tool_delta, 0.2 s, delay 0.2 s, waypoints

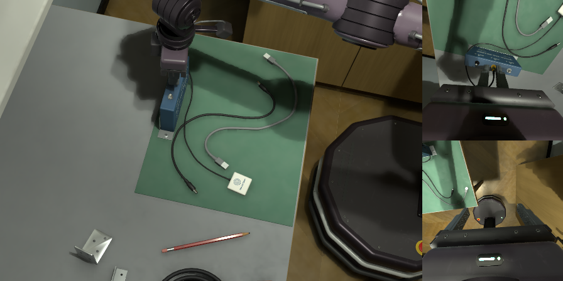R 237 782 908, 0 100 0, 26 0 97, 110. L -17 939 642, -2 100 0, -4 0 -100, 15. Camera 1834, 5 88 47, 100 -6 0

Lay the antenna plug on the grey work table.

R500500500500500500500 L500500500500499570500
